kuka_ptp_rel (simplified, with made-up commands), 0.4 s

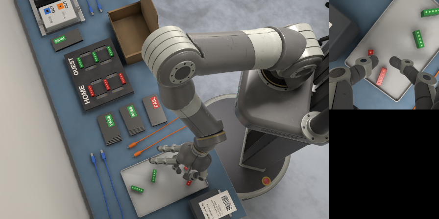R joints -30 57 21 141 23 -44 55, 259 320 82, 15 36 -92, 96 -28 5, 20, tips 0 -23 176, 30 123 158, 0 21 178, -30 123 159. Torso joints 943. Camera 285 505 1365, 8 -30 -95, -97 -25 0

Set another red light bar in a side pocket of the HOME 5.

PTP_REL {A1 -5.59, A2 4.58, A3 -1.45, A4 -0.91, A5 1.00, A6 -5.25, A7 3.64}
GRIP(20.7)
